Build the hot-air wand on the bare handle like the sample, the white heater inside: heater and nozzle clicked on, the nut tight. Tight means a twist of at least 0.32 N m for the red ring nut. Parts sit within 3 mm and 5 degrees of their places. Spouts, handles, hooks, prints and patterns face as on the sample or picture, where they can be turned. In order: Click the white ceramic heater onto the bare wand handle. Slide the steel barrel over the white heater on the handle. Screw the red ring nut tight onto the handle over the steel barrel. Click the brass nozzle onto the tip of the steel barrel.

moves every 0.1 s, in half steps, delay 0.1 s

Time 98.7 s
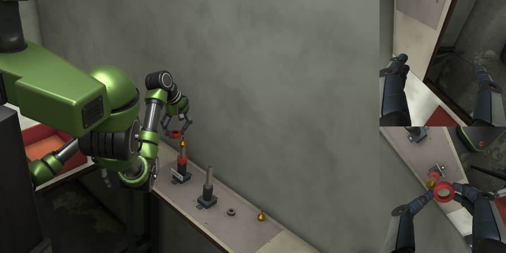C534 R502734591498600500405499468032t500476645i512525647m488525646e472721514 L443779591537584539462552424126t500575645i512426647m488426647e372739519

R585498393499492502500
R595500403499492502500
R604502413500490500500
R602508425500492500500
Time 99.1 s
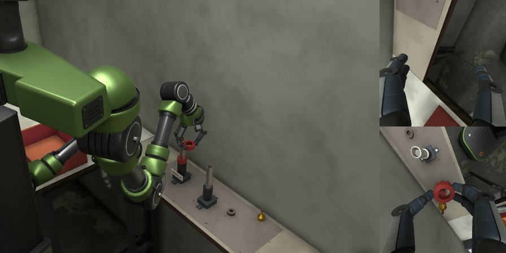C534 R516734574498600500407498464032t500476645i512525647m488525646e477727502 L443779591537584539462552424126t500575645i512426647m488426647e372739519

R592518437500492500500
R570526453
R546530468498496499500
R526528483498496499500
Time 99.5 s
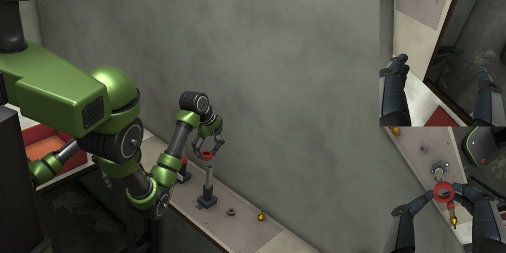C534 R531737564497600500409497460032t500476645i512525647m488525646e482730495 L443779591537584539462552424126t500575645i512426647m488426647e372739519

R512524489
R505516494
R500510497
hold
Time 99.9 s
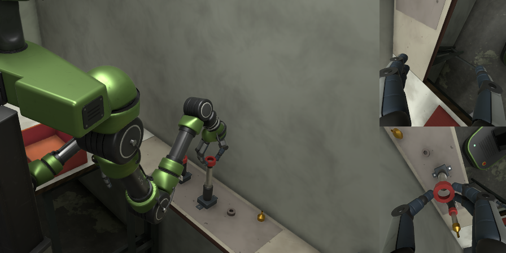C534 R533741562498600499409497458032t500476645i512525647m488525646e482731492 L443779591537584539462552424126t500575645i512426647m488426647e372739519

hold
hold
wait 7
Rm500485495
hold
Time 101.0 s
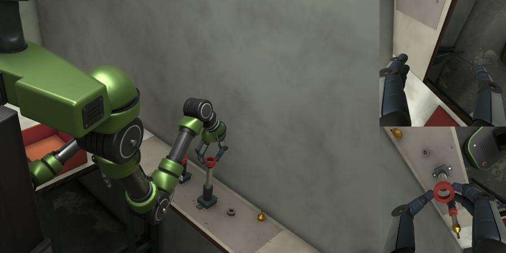C534 R533741563498600499409497458032t500476645i512525647m488525646e482731492 L443779591537584539462552424126t500575645i512426647m488426647e372739519

hold
R498504499502500501500
R498510499
R498516499
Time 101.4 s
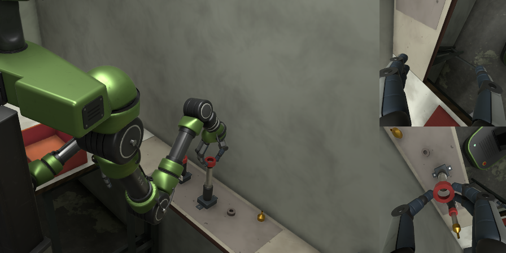C534 R533742563497600499409497458032t500476645i512525647m488525646e482731492 L443779591537584539462552424126t500575645i512426647m488426647e372739519

R498520499
R498520499
R498520499
R498520499
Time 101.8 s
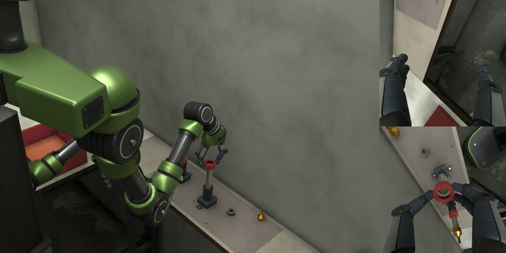C534 R533745563497600499409497458032t500476645i512525647m488525646e481732491 L443779591537584539462552424126t500575645i512426647m488426647e372739519

R498520499
R498518499
R498514499
hold
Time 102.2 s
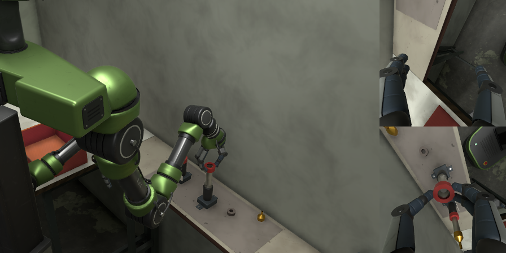C534 R533749563497600499409497458032t500476645i512525647m488525646e481732489 L443779591537584539462552424126t500575645i512426647m488426647e372739519

R498504499
hold
hold
hold
R500512497
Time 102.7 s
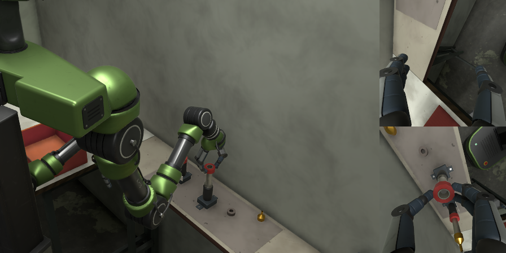C534 R533750563497600499409497458032t500476645i512525647m488525646e480732489 L443779591537584539462552424126t500575645i512426647m488426647e372739519

R498526499
R498544499
R498556499
R498560499
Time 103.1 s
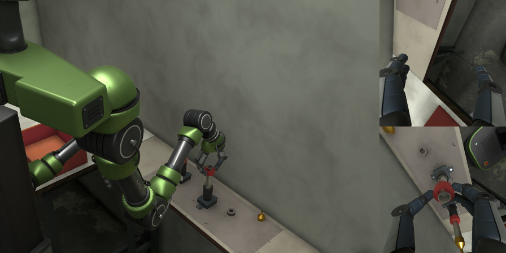C534 R533753563497600499409497458032t500476645i512525647m488525646e480733488 L443779591537584539462552424126t500575645i512426647m488426647e372739519

R498556499
R498544499502500501500
R498532499502506501500
R500520497500538500500
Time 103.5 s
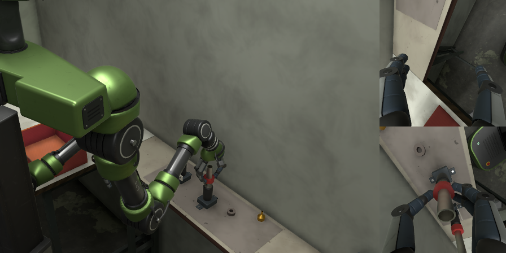C534 R533763563497600499409497458032t500476645i512525647m488525646e478734485 L443779591537584539462552424126t500575645i512426647m488426647e372739519

R498510496500576500500
R498502496500604500500
R498500496500618500500
R498500496498622499500
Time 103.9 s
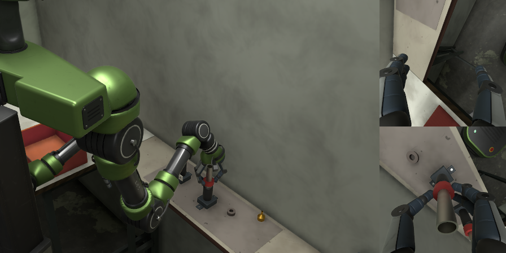C534 R533765563496600501401496490032t500475645i512525647m488525646e479733487 L443779591537584539462552424126t500575645i512426647m488426647e372739519

R498500496498616499500
R500500497498584499500
hold
R500498497499518502500t500515496i500485495
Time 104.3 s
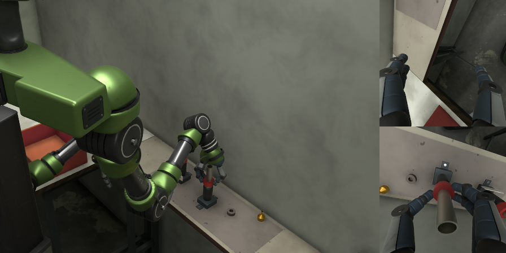C534 R533765562498600503414497551032t500476645i512525647m488525646e481730495 L443779591537584539462552424126t500575645i512426647m488426647e372739519

hold
hold
hold
Rt500508498i500492498m500493498
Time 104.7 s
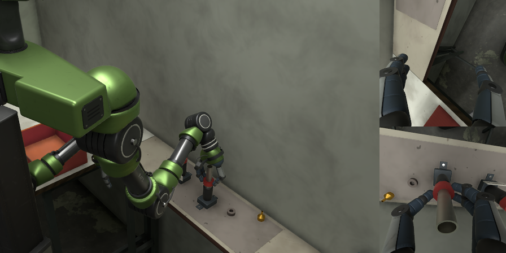C534 R533765562497600502418497558032t500475645i512525646m488525646e482729496 L443779591537584539462552424126t500575645i512426647m488426647e372739519

R502500501500498500500t500501500i500499500m500499500
R515500519500494500500t500498500i500501500m500501500
R524500537498492499500t500497500i500502500m500502500
R505500546500490497500t500496500i500503500m500504500
R474500536498490496500t500496500i500502499
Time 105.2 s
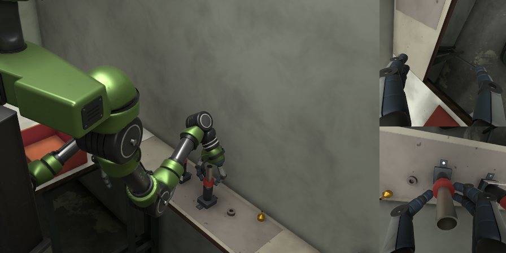C534 R535765565497600502417497556037t500473645i512529647m488526646e483728498 L443779591537584539462553424126t500575645i512426647m488426647e372739519

R459500501498490496500t500496500m500503500
R461498466498490496500i500502500m500502500
R461500445498490499500
R455500439499490502500
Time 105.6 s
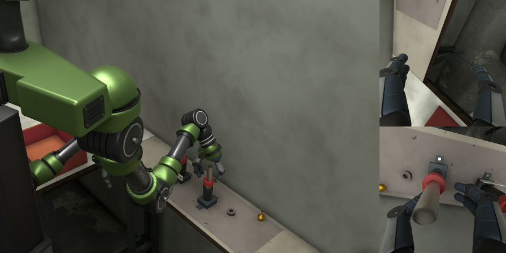C534 R532765567500600501414500551049t500464646i512531646m488530646e481728499 L443780592537584539462552424126t500575645i512426647m488426647e372739519

R472500441499490502500t500508499
R502500446500490500500t500510499
R536500462500490500500t500507499
R553500482500490500500t500501500
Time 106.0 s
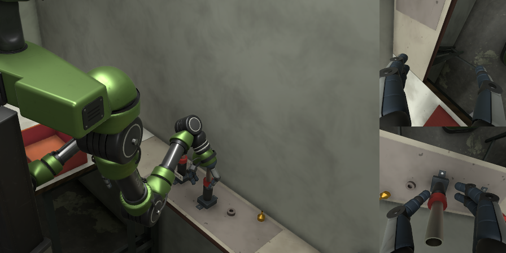C534 R527766558500600500411500546046t500468645i512531647m488530646e477733490 L443779591537584539462552424126t500575645i512426647m488426647e372739519

R546500514500490500500t500498500
R533500542500490500500t500498501
R534498559501490498500
R536498563501490498500m500491499
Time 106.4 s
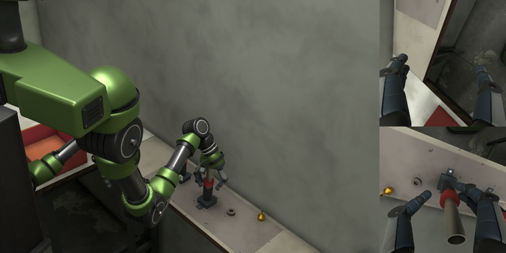C534 R534766558499600500408499540049t500469645i512531647m488539647e480732491 L443779591537584539462552424126t500575645i512426647m488426647e372739519

R517498560501490498500m500490499
R489498549501490498500i500491499m500495500
R458500530500490500500i500489499m500499500
R441498507500490500500i500495499m500502500
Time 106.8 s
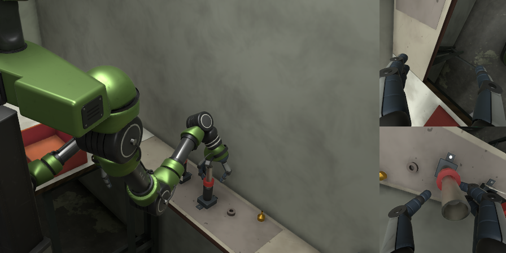C534 R537766568499600500406499535046t500468646i512534647m488529646e483728498 L443780591537584539462552424126t500575645i512426647m488426647e372739519

R449498477500490500500i500499500
R468498451501490498500i500501500
R476500436500490500500
R471500430499492502500t500506499
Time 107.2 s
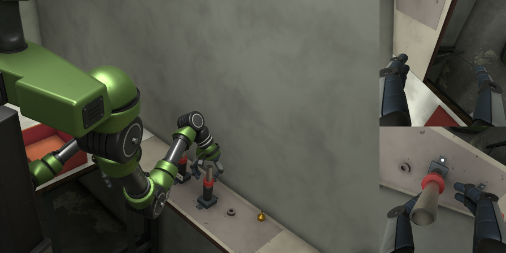C534 R530766567500600501404500529051t500463646i512530646m488531646e479730495 L443780591537584539462552424126t500575645i512426647m488426647e372739519

R487500436499492502500t500509498
R513500448500490500500t500511498
R543500471500490500500
R555502495500490500500t500501500
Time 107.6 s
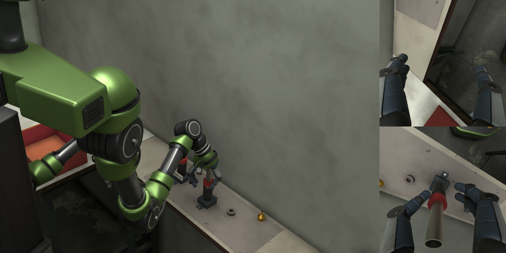C534 R528766557500600500403500524045t500468645i512530646m488531646e476734486 L443779591537584539462552424126t500575645i512426647m488426647e372739519

R543500527500490500500t500498501
R523500549500490500500t500497501
R517496565501490498500m500495500
R518498568501490498500m500490499
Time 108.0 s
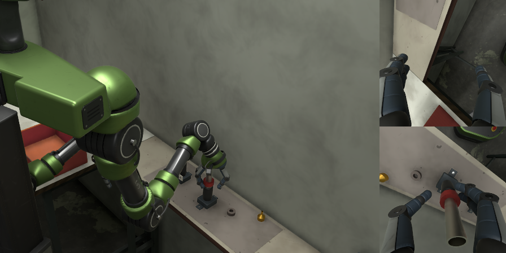C534 R535766559499600500402499518049t500469645i512530646m488539647e479733488 L443779591537584539462552424126t500575645i512426647m488426647e372739519

R503498561501490498500m500490499
R478498547501490498500i500491499
R453498520500490500500i500489499m500499500
R439498494500490500500i500494500m500502501
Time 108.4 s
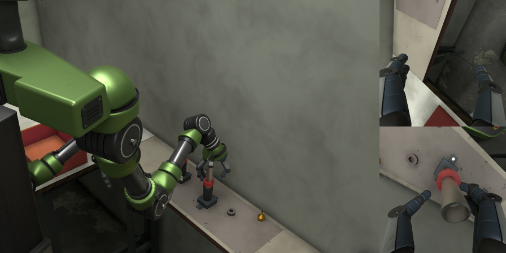C534 R536766569500600500401500512046t500468646i512534647m488529646e481730495 L443780591537584539462552424126t500575645i512426647m488426647e372739519

R456498465500490500500i500499500
R481498446501490498500i500502500m500502500
R491500431500490500500
R488502426499492502500t500506499
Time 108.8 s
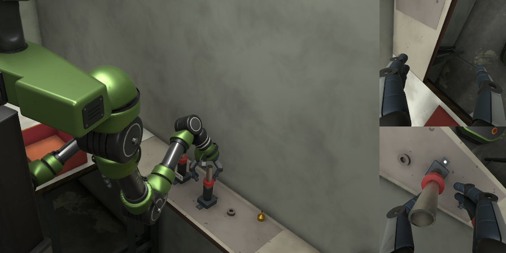C534 R529766566500600500400500506051t500462646i512530646m488531647e477732491 L443779591537584539462552424126t500575645i512426647m488426647e372739519

R501500435499492502500t500509499
R525500453500490500500t500511499
R550500482500490500500t500508499
R556500509500490500500t500501500
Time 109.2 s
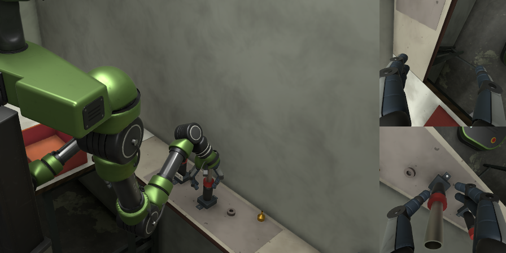C534 R530766556500600500400500501046t500468645i512531646m488531646e475735482 L443779591537584539462553424126t500575645i512426647m488426647e372739519

R535500536500490500500t500498500
R511500555500490500500
R502498568501490498500m500495499
R501498572501490498500m500490499
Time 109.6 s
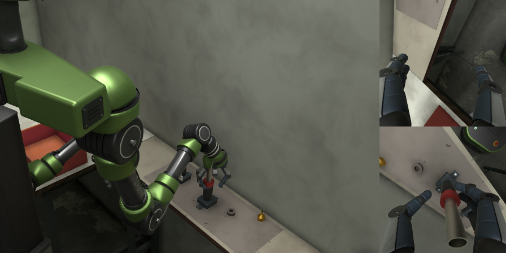C534 R536767559499600500400499495049t500469645i512531646m488539647e478734486 L443779591537584539462552424126t500575645i512426647m488426647e372739519

R487496560501490498500m500490499
R467498541501490498500i500490499
R447498509501490498500i500489499m500499500
R440498480500490500500m500501500
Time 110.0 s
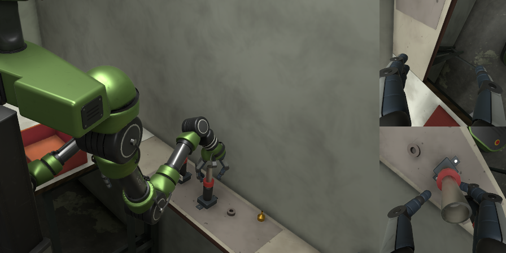C534 R534766570500600500401500489046t500468645i512534647m488529646e480731492 L443780591537584539462552424126t500575645i512426647m488426647e372739519

R464498456502490501500i500499500
R493498441502490501500i500501500m500502500
R507500431500492500500
R506502426499492502500
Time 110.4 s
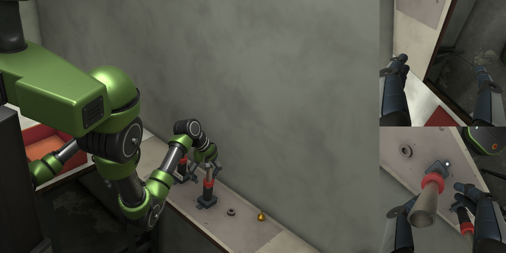C534 R528766565500600501401500483050t500463646i512529646m488530646e476734486 L443779591537584539462552424126t500575645i512426647m488426647e372739519

R517502438499492502500t500510499
R534500461500490500500t500511499
R551498494500490500500t500508499
R553500522500490500500t500501500
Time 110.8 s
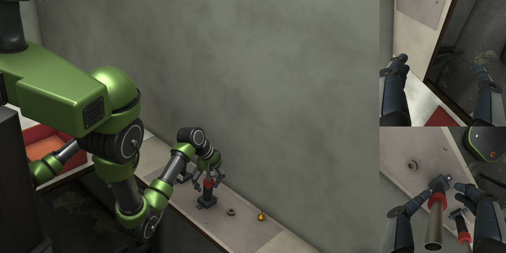C534 R532767555500600500402500478045t500468645i512530646m488531646e474736479 L443779591537584539462553424126t500575645i512426647m488426647e372739519

R527500542500490500500t500498500
R498500554500490500500
R485498566501490498500m500494500
R484498571501490498500m500490500
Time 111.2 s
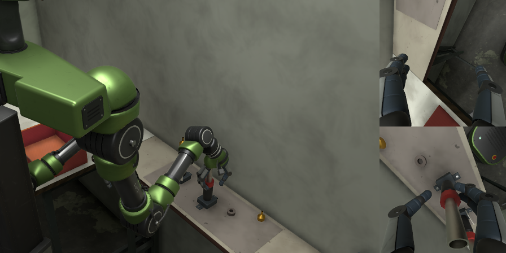C534 R537767560499600500404499472049t500469645i512530646m488539647e478734484 L443779591537584539462552424126t500575645i512426647m488426647e372739519

R473498556501490498500i500497500m500489499
R458498533501490498500i500491499
R446498498501490498500i500489499m500499500
R448498468500490500500i500495500m500502501
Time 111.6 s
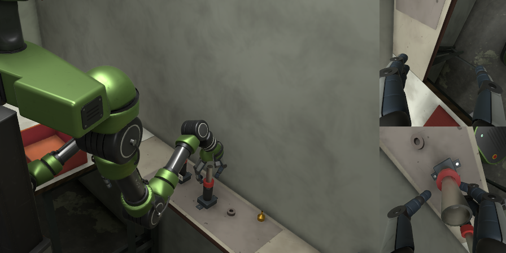C534 R533767570500600500406500466046t500469645i512534647m488529646e479733489 L443780591537584539462552424126t500575645i512426647m488426647e372739519

R475498449500490500500i500499500
R507498443500490500500i500501500m500502500
R521500436500490500500
R521502431499492502500i500501500
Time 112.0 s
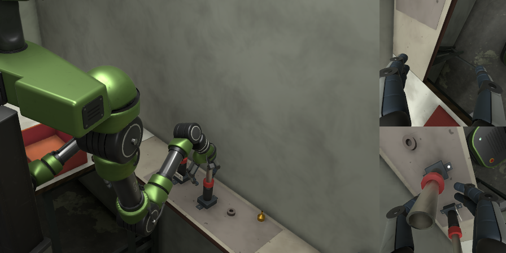C534 R528766565500600501408500461050t500463646i512530646m488530647e475735483 L443779591537584539462552424126t500575645i512426647m488426647e372739519

R522502450499492502500t500509500
R526500483500490500500t500511499
R519498521500490500500t500509499
R506498542500490500500t500506499
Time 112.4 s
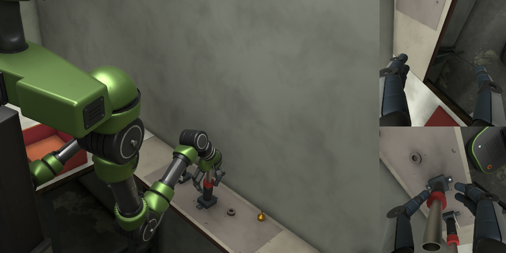C534 R532767556500600500410500456046t500467646i512530646m488531647e474737477 L443779591537584539462552424126t500575645i512426647m488426647e372739519

R497500540t500499500
R493500523
R495498509t500497501
hold
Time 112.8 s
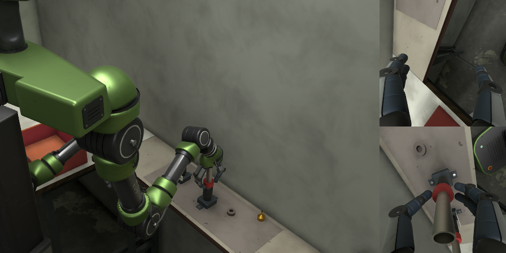C534 R533767562499600500412499452044t500470645i512530646m488531647e476735482 L443780591537584539462552424126t500575645i512426647m488426647e372739519

hold
hold
hold
hold
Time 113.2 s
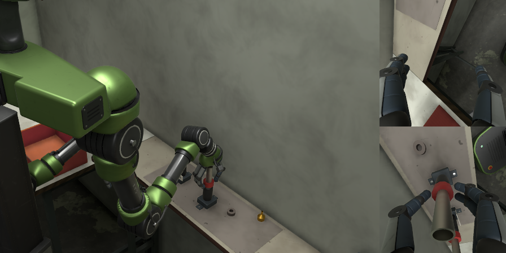C534 R533767562500600500412500452046t500468646i512530646m488531647e476735482 L443779591537584539462552424126t500575645i512426647m488426647e372739519

hold
Rt500506499i500495500m500495500
R497498497500502500500
R498498499500504500500t500506500m500495500
